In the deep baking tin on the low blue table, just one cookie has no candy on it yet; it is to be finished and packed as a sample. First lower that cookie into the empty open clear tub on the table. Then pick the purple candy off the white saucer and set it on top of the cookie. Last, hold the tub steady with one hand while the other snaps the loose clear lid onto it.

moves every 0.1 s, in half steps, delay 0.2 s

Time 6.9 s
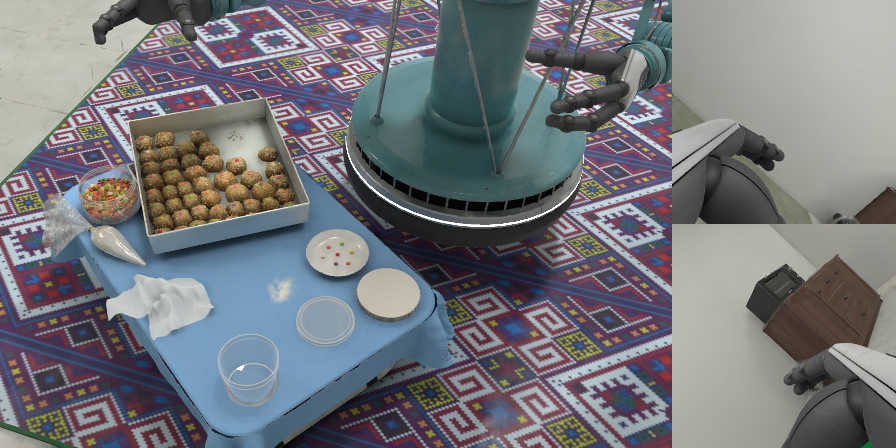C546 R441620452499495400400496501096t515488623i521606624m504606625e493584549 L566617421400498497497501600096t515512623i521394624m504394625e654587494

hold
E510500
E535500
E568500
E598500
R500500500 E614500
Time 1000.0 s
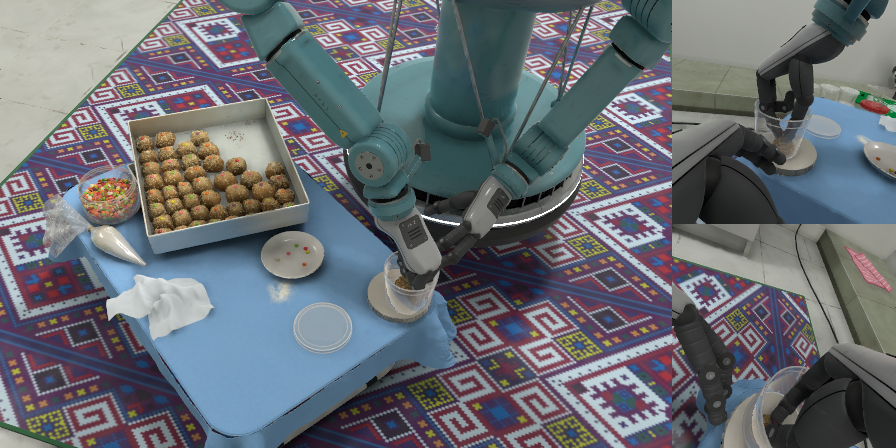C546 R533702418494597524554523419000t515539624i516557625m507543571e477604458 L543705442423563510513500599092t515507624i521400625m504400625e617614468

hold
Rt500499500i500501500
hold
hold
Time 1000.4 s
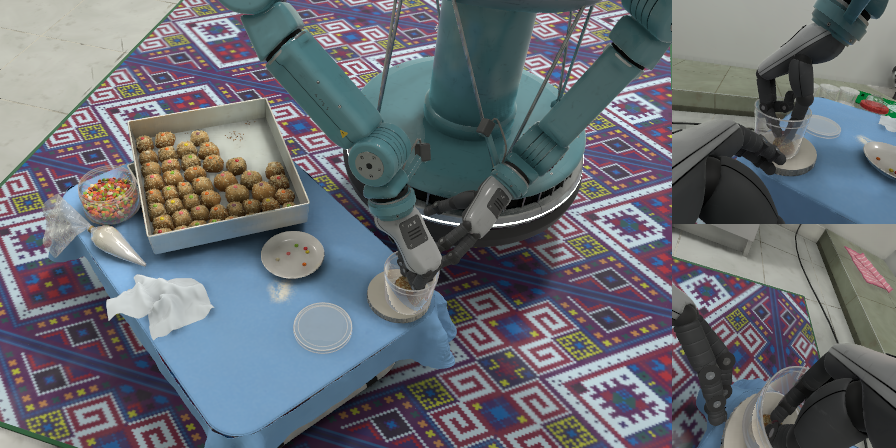C546 R533702418494597524554523419000t515539624i516557626m507543571e477604458 L543705442423563510513500599092t515507624i521400625m504400625e617614468

hold
hold
Rt500498500
hold
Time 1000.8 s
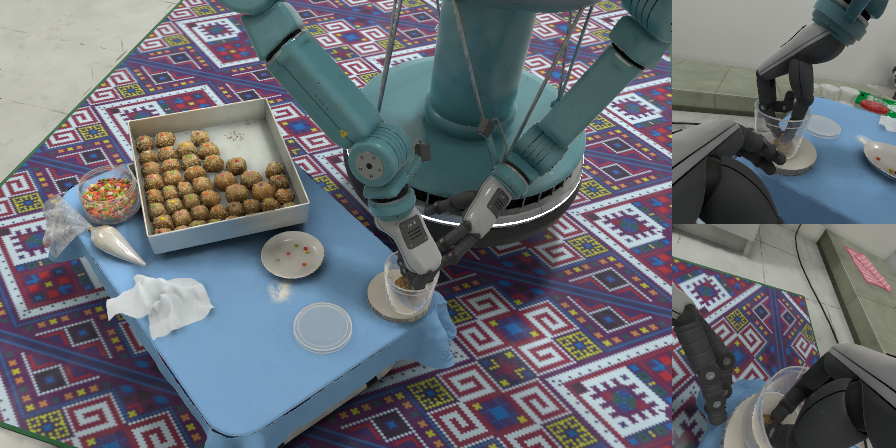C546 R533702418494597524554523419000t515539623i516558625m507543571e477604458 L543705442423563510513500599092t515507624i521400625m504400625e617614468

Ri500499499
Rt500497501
Rt500496501
Rm500499500
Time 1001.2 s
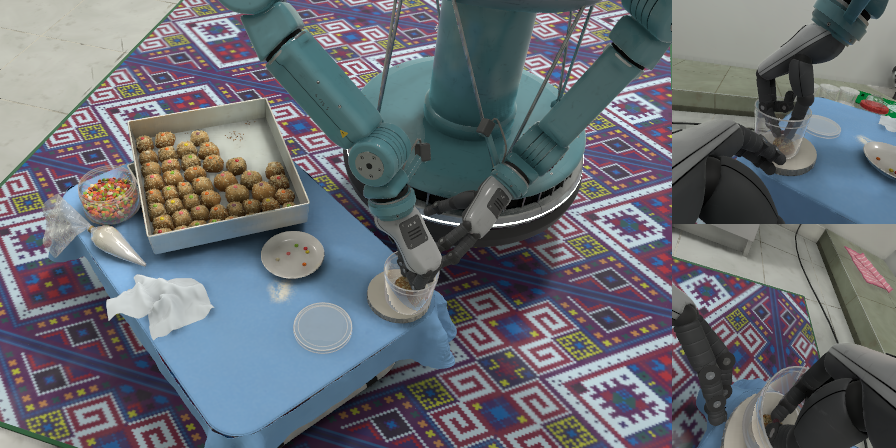C546 R533702418494597524554523419000t515540623i516558625m507543571e477604458 L543705442423563510513500599092t515507624i521400625m504400625e617614468

Rm500499500
Rt501496501m500500501
hold
hold
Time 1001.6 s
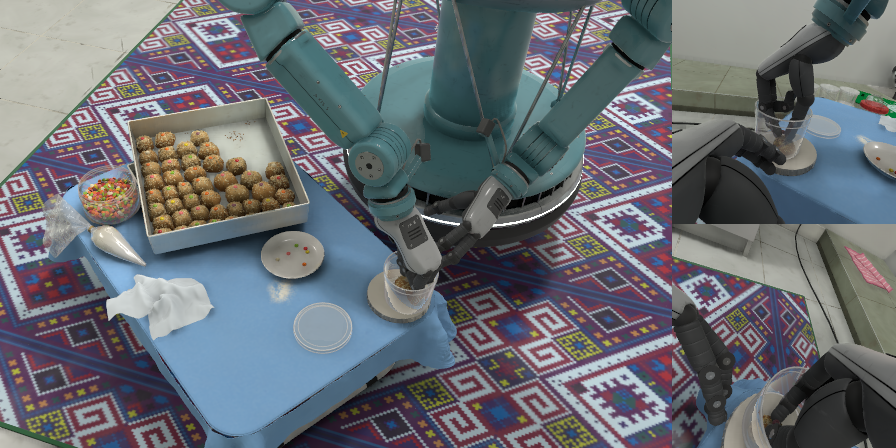C546 R533702418494597524554523419000t515538623i516558625m507542571e477604458 L543705442423563510513500599092t515507624i521400625m504400625e617614468

Rm500501501
Rm500502501
Rt500501501i500498501m499502503
Rt500502501
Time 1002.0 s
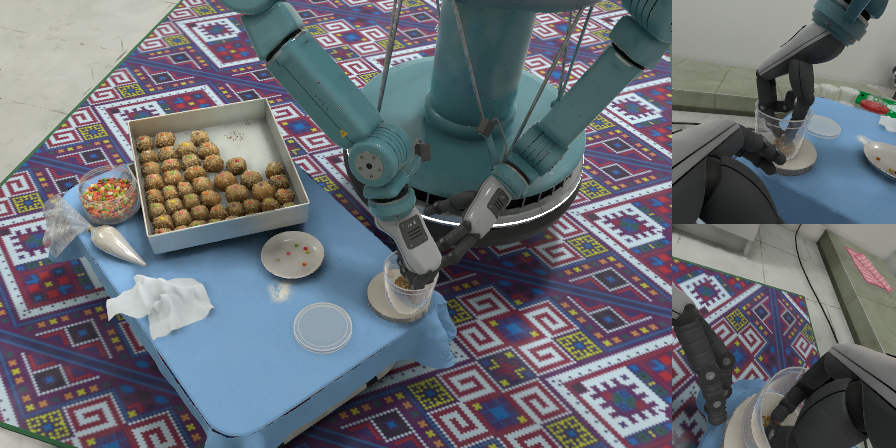C546 R533702418494597524554523419000t515538623i516558625m507542571e477604458 L543705442423563510513500599092t515507624i521400625m504400625e617614468

Rt500502501i500497501m499501503
Rt500500499i500498499m500500501
Rm500500499
Rt501504499i501495499m500500498
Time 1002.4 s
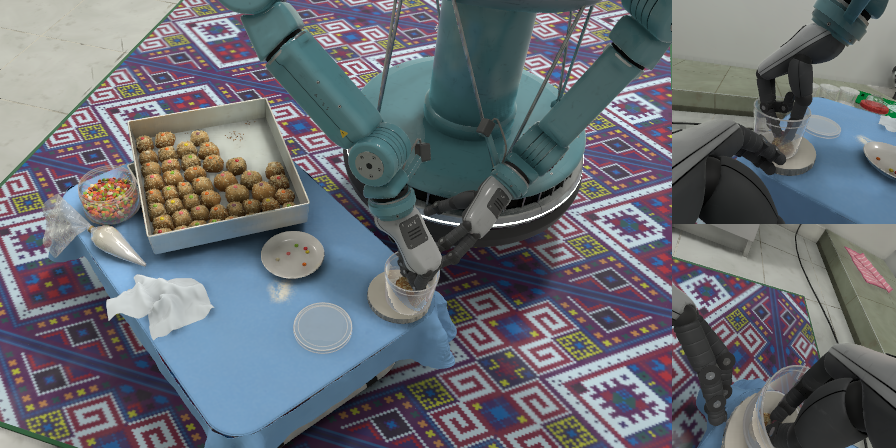C546 R533702418494597524554523419000t515539625i516557626m506544573e477604458 L543705442423563510513500599092t515507624i521400625m504400625e617614468

Ri501495499
Rm500500499
Rm500500499
hold
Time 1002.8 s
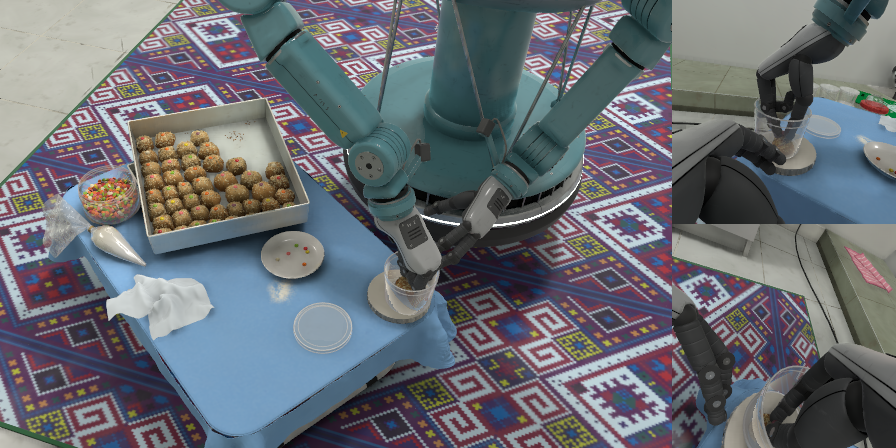C546 R533702418494597524554523419000t515539624i516556626m506543572e477604458 L543705442423563510513500599092t515507624i521400625m504400625e617614468

hold
hold
hold
R500500500503500500500
hold
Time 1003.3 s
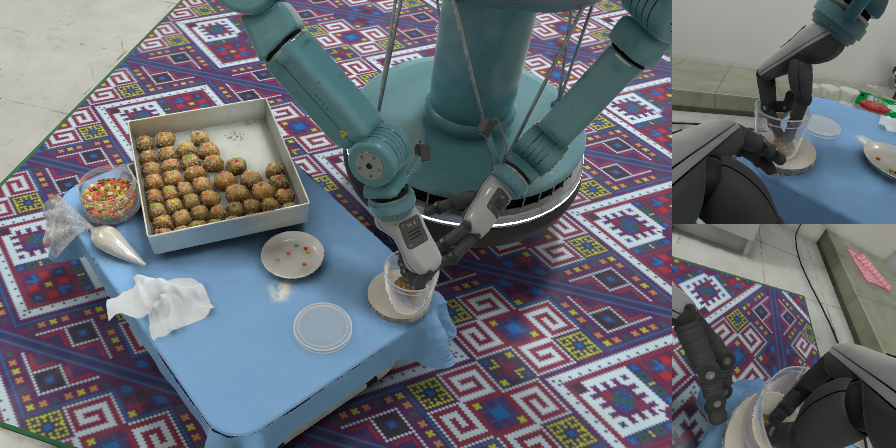C546 R533702418494597524554523419000t515539625i516556626m506543571e477604458 L543705442423563510513500599092t515507624i521400625m504400625e617614468

hold
R500500500501500502500
hold
hold
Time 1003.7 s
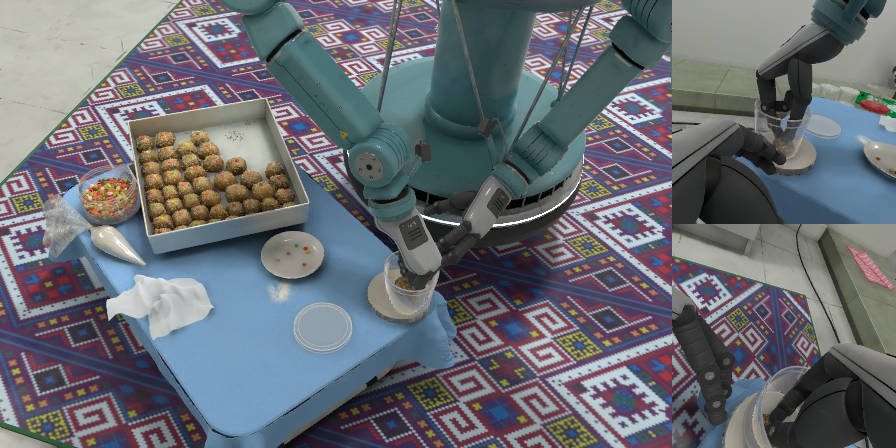C546 R533702418493597525554524419000t515539625i516556626m506543571e477604458 L543705442423563510513500599092t515507624i521400625m504400625e617614468

hold
R500500503
hold
hold
hold
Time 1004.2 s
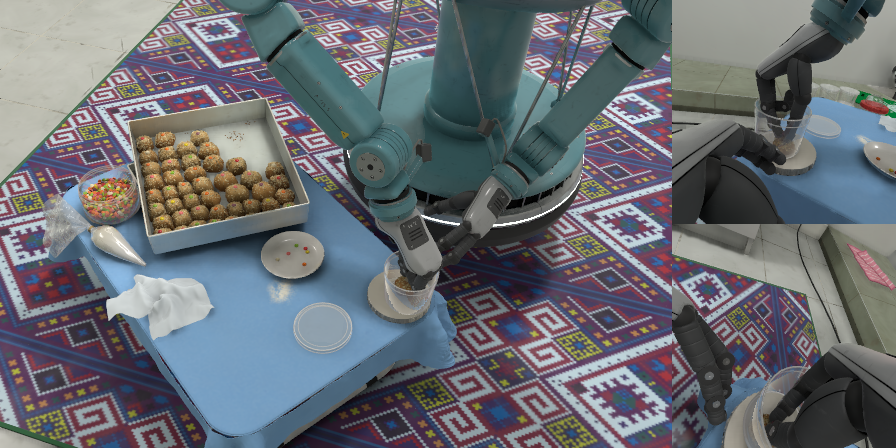C546 R533702418493597525553525419000t515539625i516556626m506543571e477604458 L543705442423563510513500599092t515507624i521400625m504400625e617614468

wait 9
R497500500
hold
hold
hold
hold
hold
hold
Rt500502500i500498500
Rt500501500i500499500
Rt500499500i500501500
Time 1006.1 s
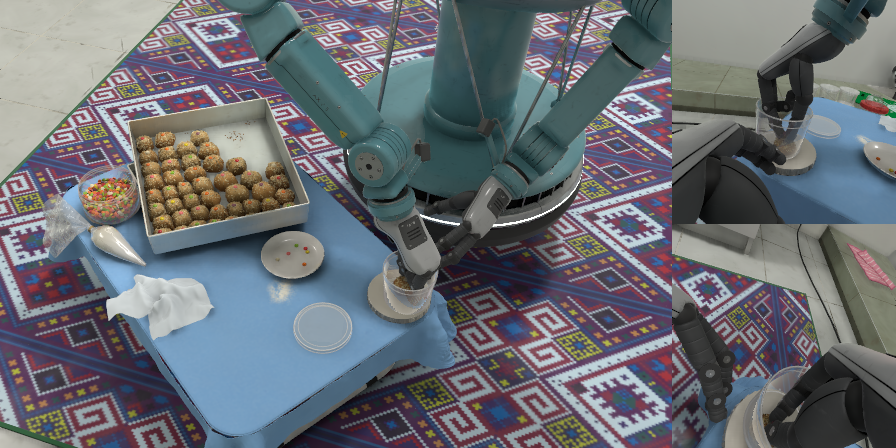C546 R532702418493597525553525419000t515539625i516556626m506543571e477604458 L543705442423563510513500599092t515507624i521400625m504400625e617614468

Rt500498500i500502500
Rt500497500i500503500
hold
Ri500501500m500500501
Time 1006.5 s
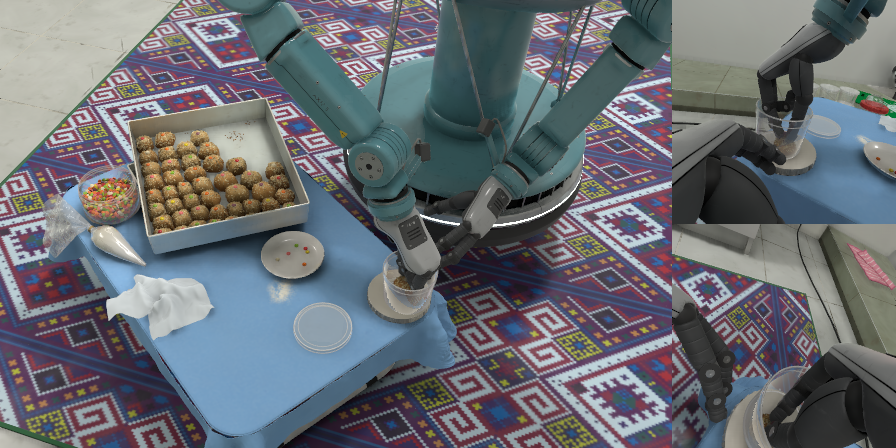C546 R532702418493597525553525419000t515538625i516557626m506543571e477604458 L543705442423563510513500599092t515507624i521400625m504400625e617614468

hold
Rt501498500
Rm500500501
hold
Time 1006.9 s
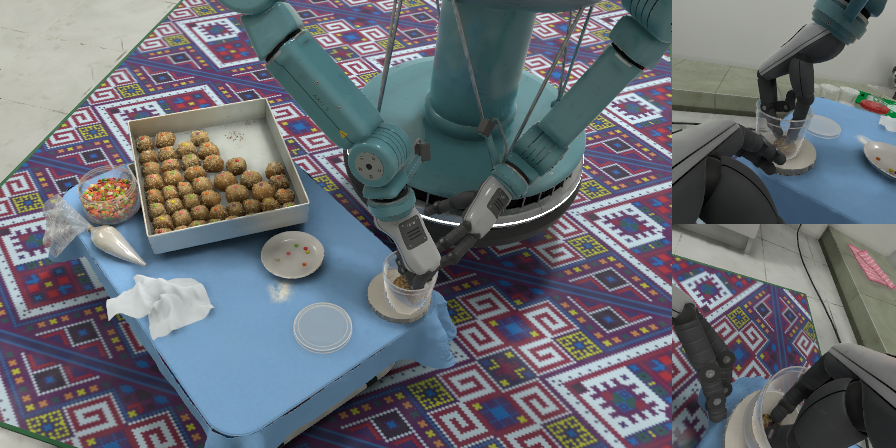C546 R532702418493597525553525419000t515537625i516559626m506543571e477604458 L543705442423563510513500599092t515507624i521400625m504400625e617614468

Rt500496500
Rm500501501
hold
Rt500495501
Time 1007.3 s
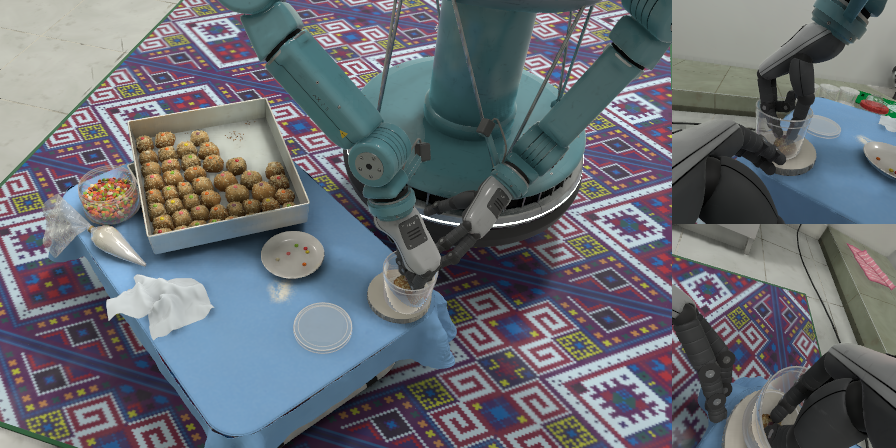C546 R532702418493597525553525419000t515538624i516559626m506543571e477604458 L543705442423563510513500599092t515507624i521400625m504400625e617614468

Rt500494501
hold
Rt500493501
Rm500502502
Rt500496501i500498499m500501504
Rt500499500i500495498m500501503
Rt501504499i501490497m500501500
Rt502509497i502487495m500500497
Rt502514495i503484494
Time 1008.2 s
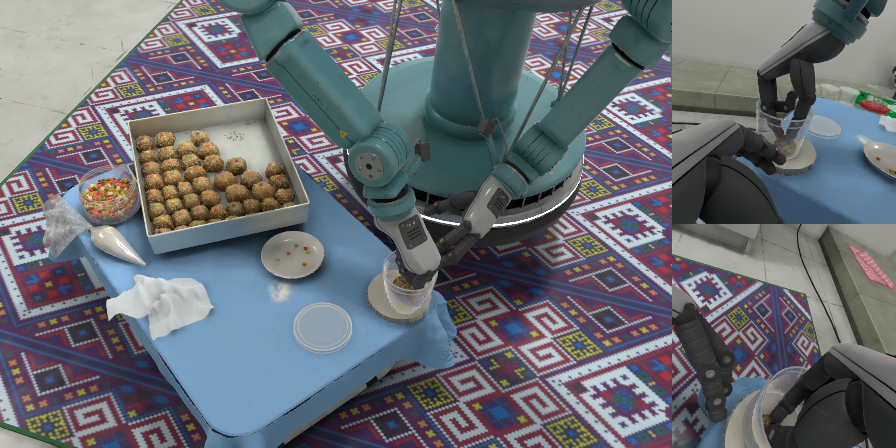C546 R532702418493597525553525419000t515539623i516556625m506543573e477604458 L543705442423563510513500599092t515507624i521400625m504400625e617614468

Rt502511496i502489495m500500497
Rt500502499i500497499m500500497
Rt500495502i499507502m500501504
Ri499507502m500500503
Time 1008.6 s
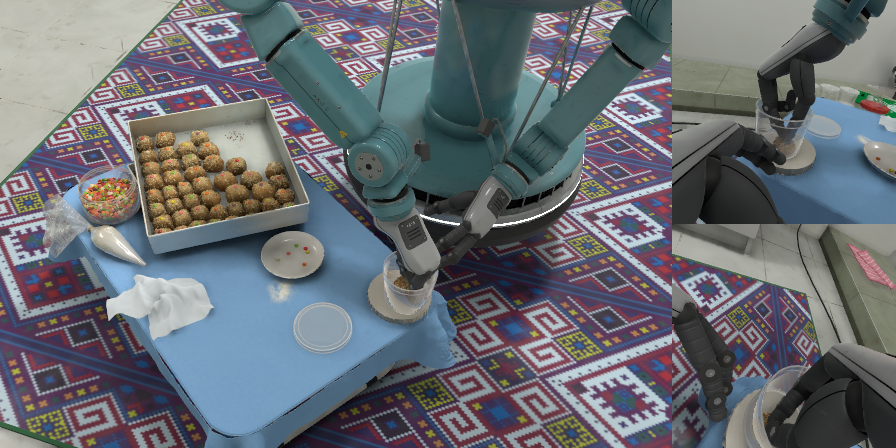C546 R532702418493597525553525419000t515541623i517551624m506543569e477604458 L543705442423563510513500599092t515507624i521400625m504400625e617614468

hold
Rm500500503
hold
Rm500501503
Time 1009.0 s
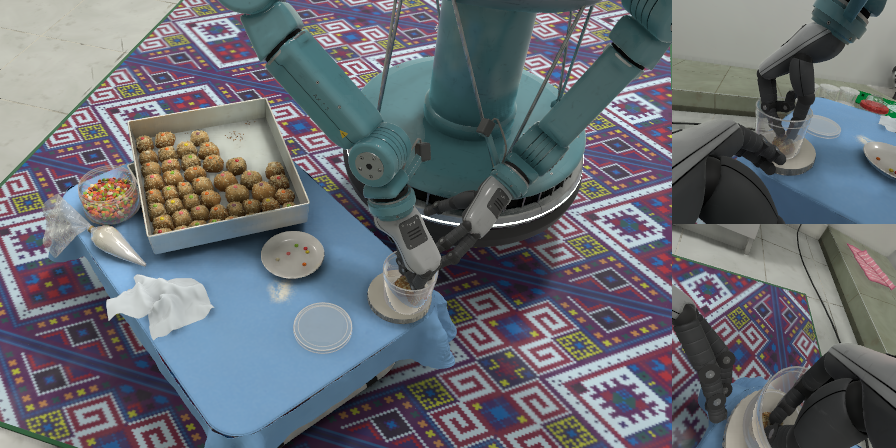C546 R532702418493597525554525419000t515537624i516556625m506543572e477604458 L543705442423563510513500599092t515507624i521400625m504400625e617614468

Rt500499501i499502501
Rm500502502
hold
Rm499501501
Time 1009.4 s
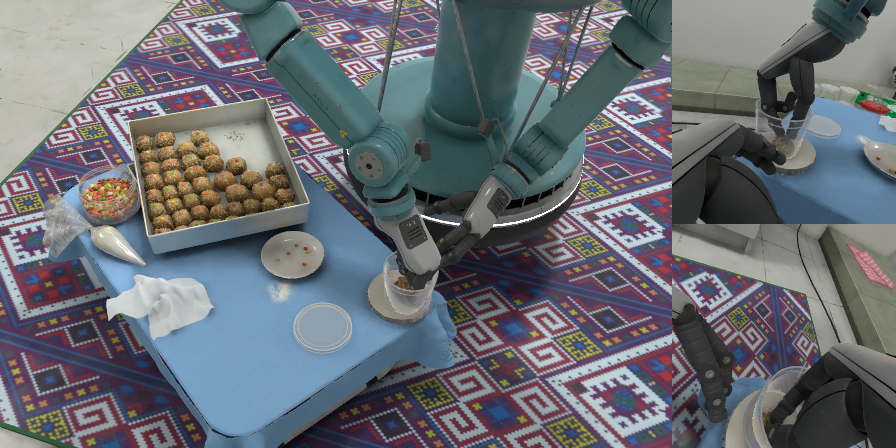C546 R532702418493597525554525419000t515538624i516556625m506543574e476604458 L543705442423563510513500599092t515507624i521400625m504400625e617614468

hold
hold
Rt501498500i500499500
hold
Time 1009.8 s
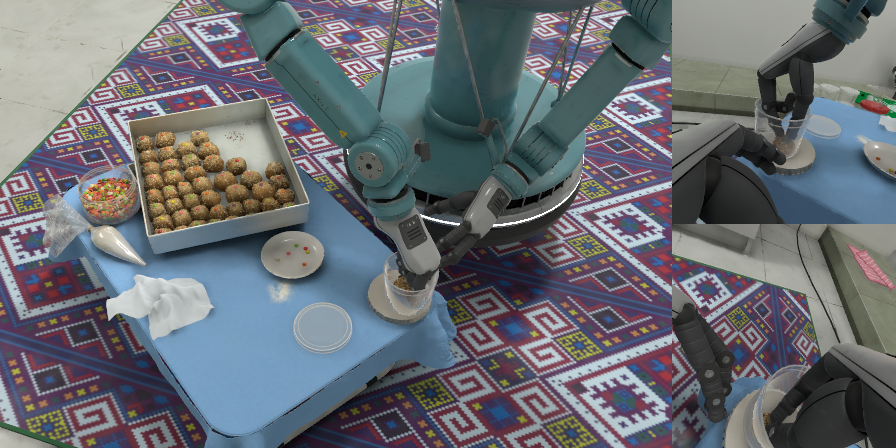C546 R532702418493597525553525419000t515538625i516557626m506544575e476604458 L543705442423563510513500599092t515507624i521400625m504400625e617614468

Rt500497500
Rt500496500i500499499
Rm501501500
hold
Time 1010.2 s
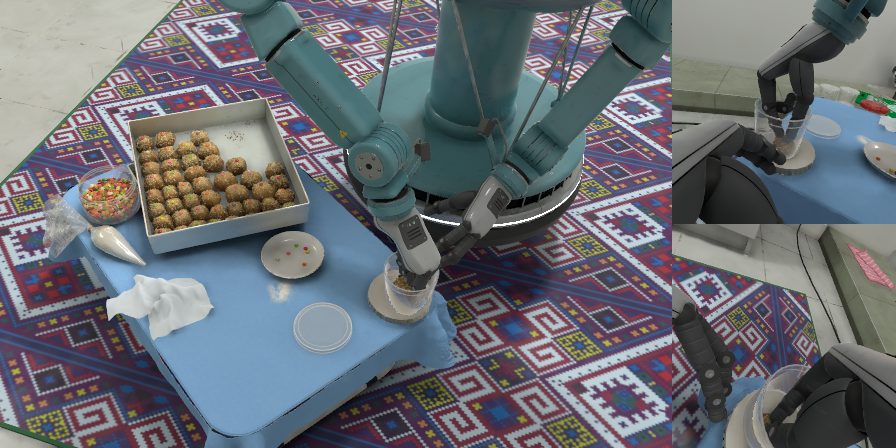C546 R532702418493597525553525419000t515539624i516557626m506544575e476604458 L543705442423563510513500599092t515507624i521400625m504400625e617614468

Rt500495501
Rt501494501
Rt501494502
Rt501493502
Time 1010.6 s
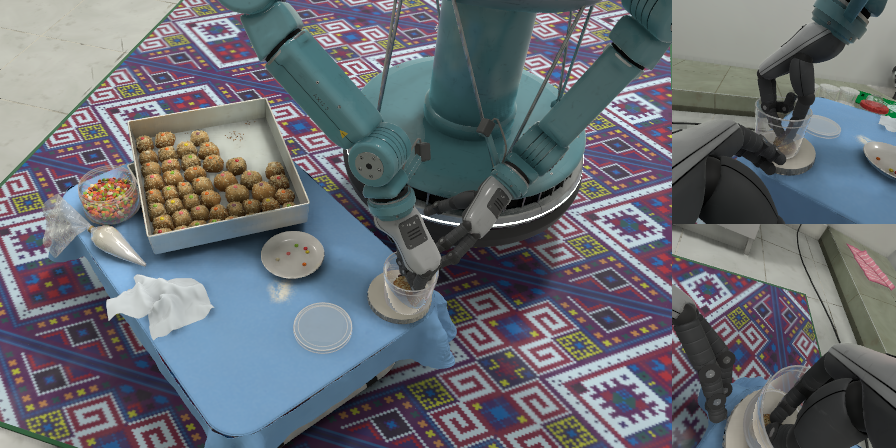C546 R532702418493597525554525419000t515540623i516556625m507544574e477604458 L543705442423563510513500599092t515507624i521400625m504400625e617614468

hold
Rt500493502
hold
hold
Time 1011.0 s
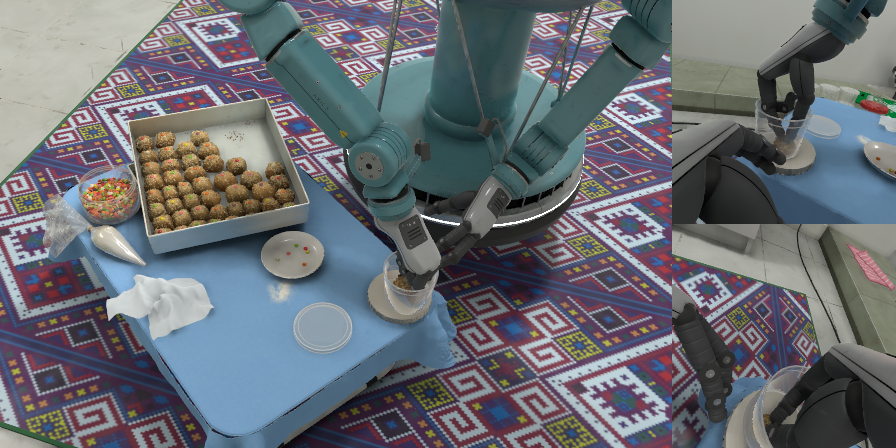C546 R532702418493597525554525419000t515538624i516556625m507544574e477604458 L543705442423563510513500599092t515507624i521400625m504400625e617614468

Rm499501501
hold
Rt501494501
Rm500501502
Rt501494501
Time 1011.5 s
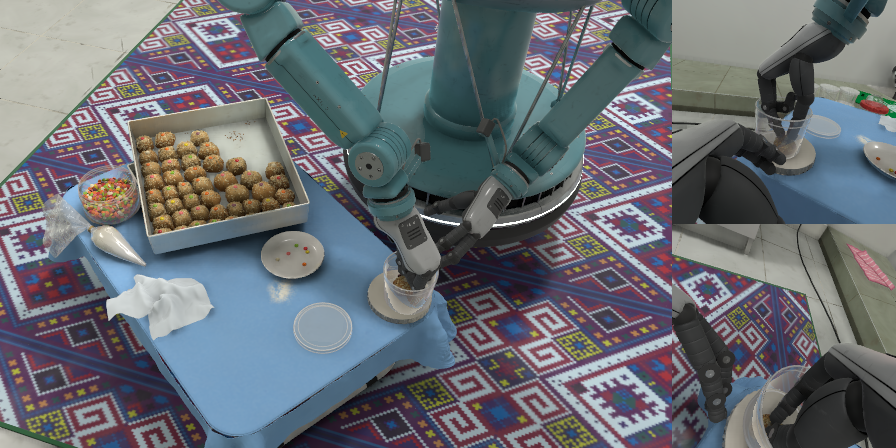C546 R532702418493597525553525419000t515537625i516556625m506543574e476604458 L543705442423563510513500599092t515507624i521400625m504400625e617614468

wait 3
Rt501493501
hold
hold
Rt501492502
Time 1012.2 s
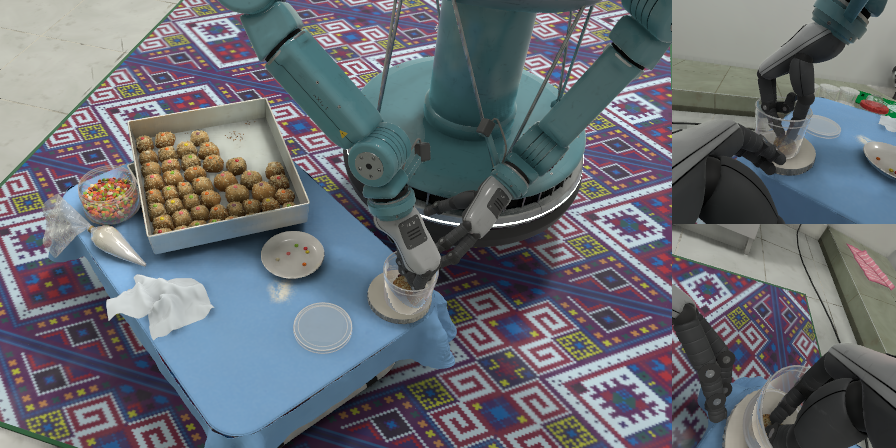C546 R532702418493597525553525419000t515538624i516556625m506543574e476604458 L543705442423563510513500599092t515507624i521400625m504400625e617614468

hold
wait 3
Rm500502502
hold
hold
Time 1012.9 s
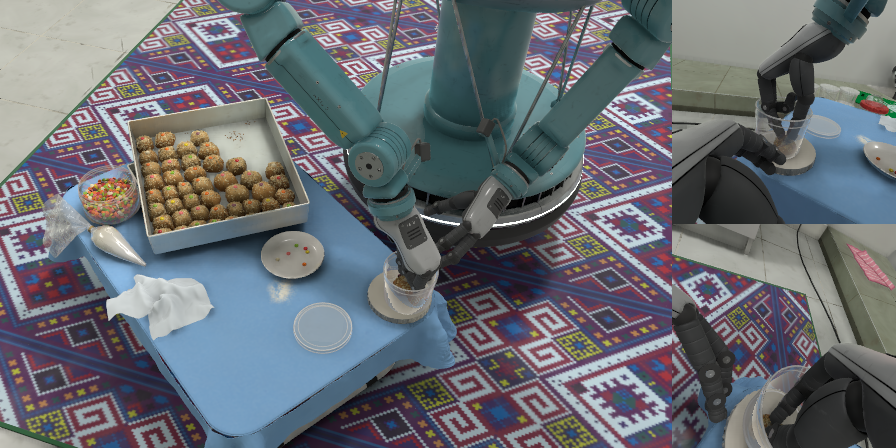C546 R532702418493597525553525419000t515537625i516556625m506543574e476604458 L543705442423563510513500599092t515507624i521400625m504400625e617614468

hold
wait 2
Rt502492501
hold
hold
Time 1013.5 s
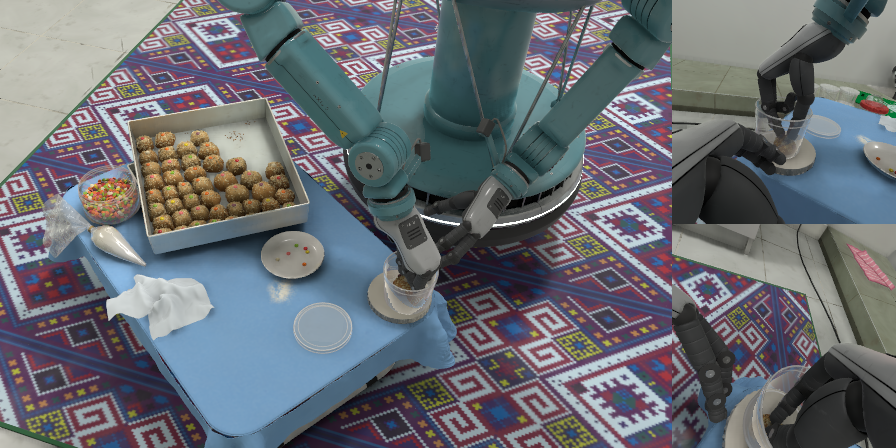C546 R532702418493597525554525419000t515537624i516556625m506543574e476604458 L543705442423563510513500599092t515507624i521400625m504400625e617614468

hold
Rt501491502m500503502
hold
Rt501490502
hold
Rt501490502
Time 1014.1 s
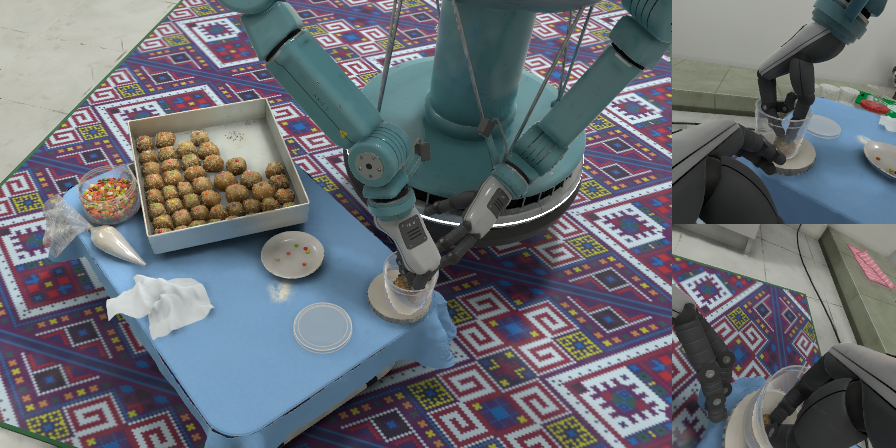C546 R532702418493597525554525419000t515538624i516556625m506544574e476604458 L543705442423563510513500599092t515507624i521400625m504400625e617614468

hold
hold
hold
Rt501489502m500502503
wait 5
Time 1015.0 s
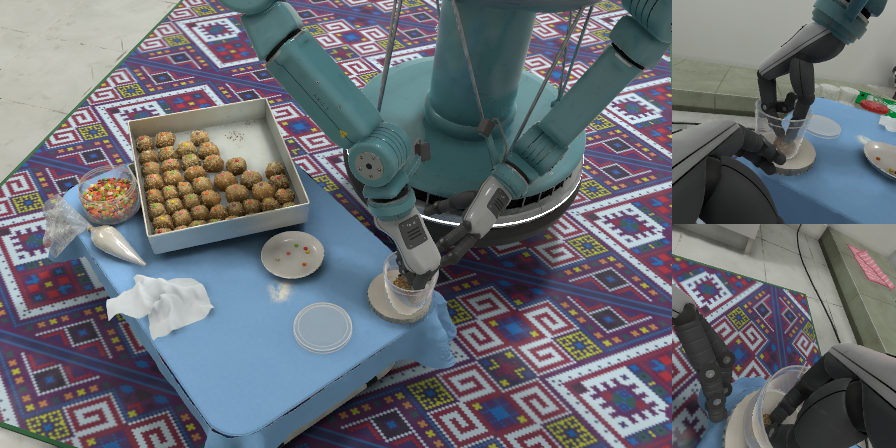C546 R532702418493597525554525419000t515538624i516556625m506543574e477604458 L543705442423563510513500599092t515507624i521400625m504400625e617614468

hold
Rt500488502
Rt500488503
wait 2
Rt501489502
hold
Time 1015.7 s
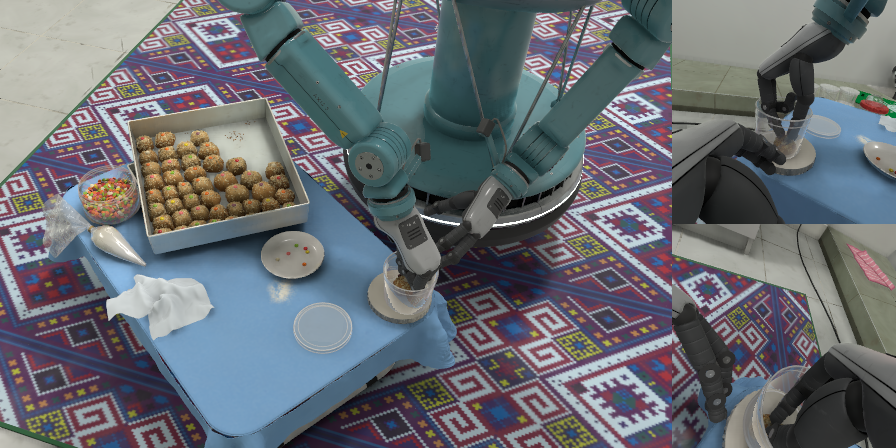C546 R532702418493597525554525419000t514537625i516556625m506543574e476604458 L543705442423563510513500599092t515507624i521400625m504400625e617614468

Rt502490501
hold
hold
hold
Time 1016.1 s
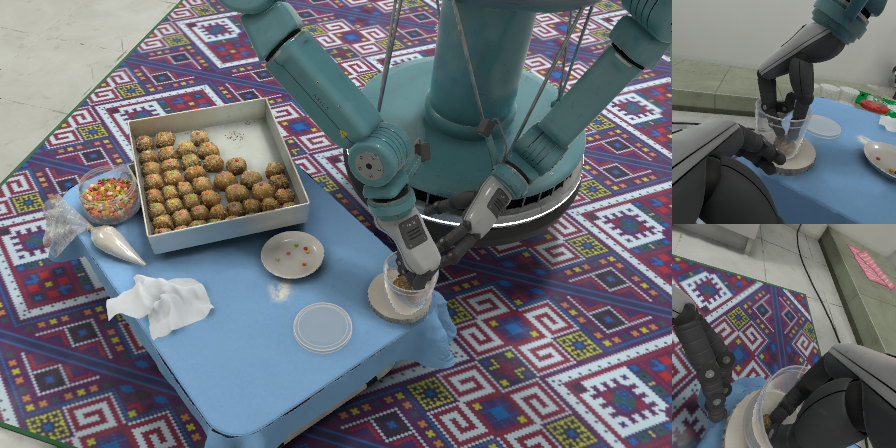C546 R532702418493597525554525419000t515537625i516556625m506543574e476604458 L543705442423563510513500599092t515507624i521400625m504400625e617614468

hold
hold
Rm499503503
hold
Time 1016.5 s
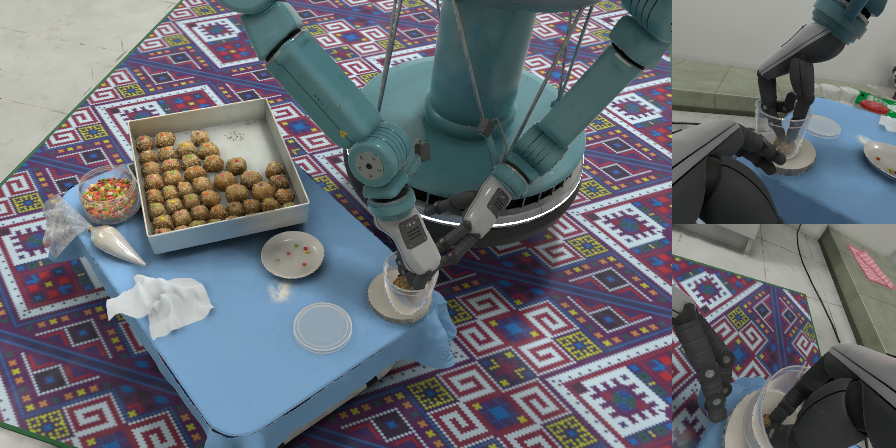C546 R532702418493597525553525419000t515538624i516556625m506543574e476604458 L543705442423563510513500599092t515507624i521400625m504400625e617614468

hold
hold
hold
Rt502489501
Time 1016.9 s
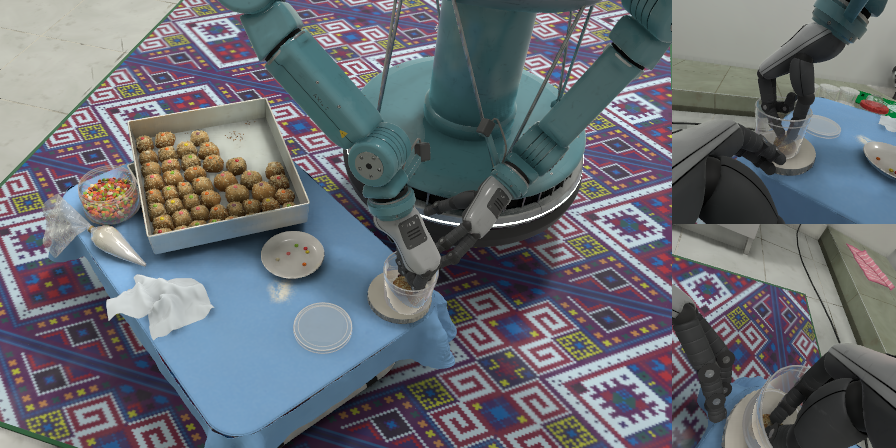C546 R532702418493597525553525419000t515538624i516556625m506544574e476604458 L543705442423563510513500599092t515507624i521400625m504400625e617614468

Rm500503503
Rt503488502
hold
hold
Rt502487503m501503503
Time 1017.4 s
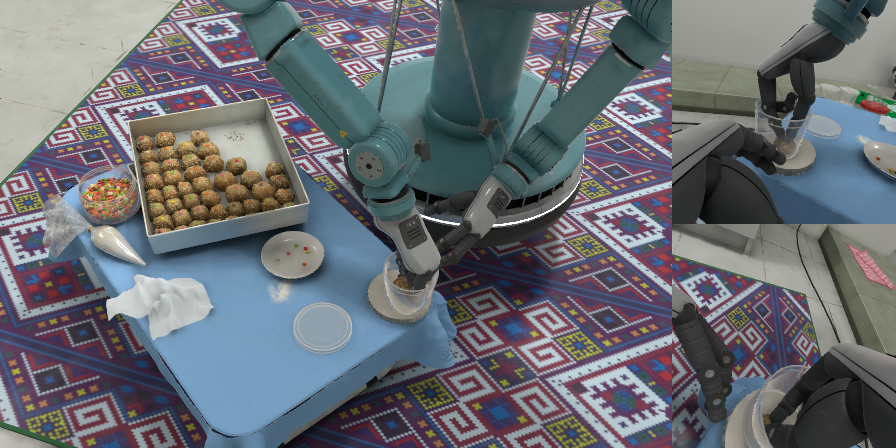C546 R532702418493597525553525419000t515539623i516556625m506544574e476604458 L543705442423563510513500599092t515507624i521400625m504400625e617614468

Rt502487503
Rt502486503
hold
hold
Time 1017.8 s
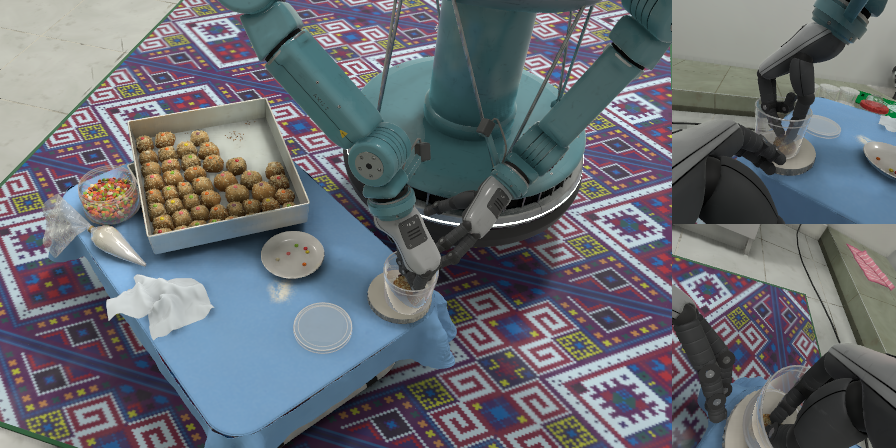C546 R532702418493597525554525419000t515538624i516556625m507544574e476604458 L543705442423563510513500599092t515507624i521400625m504400625e617614468

Rt502487502
Rt500502501i500496500m499501501
R500500500t500505500m499500500
Ri501496500
Rt501507498i501496499
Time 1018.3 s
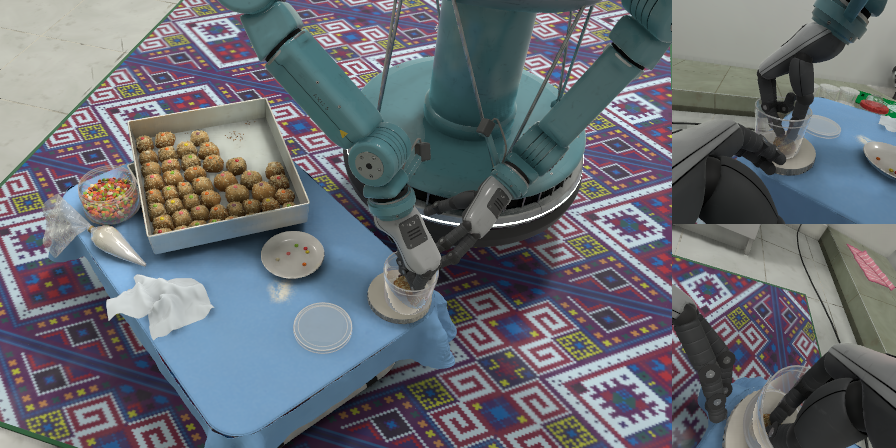C546 R532702418493597525554525419000t515538625i516554626m506544575e476604458 L543705442423563510513500599092t515507624i521400625m504400625e617614468

R500498500t502517494i503485494m500500497
Rt502523490i504478490
R500498500t501514494i502487494m500500497
Rt500505498i500496498m500500497
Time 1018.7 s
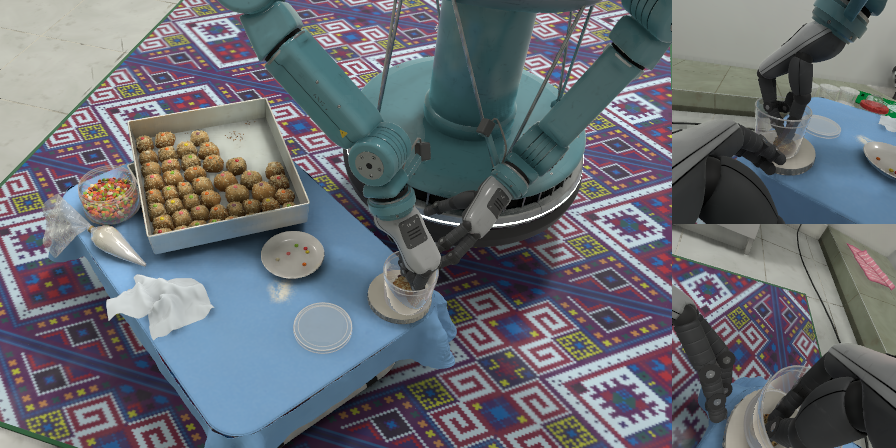C546 R532701418493597525553525419000t515543624i518552625m506544572e476604458 L543705442423563510513500599092t515507624i521400625m504400625e617614468

R502498499t501502499i500498499m500500497
Rt501502499m500500497
Rm500500497
Ri501497499
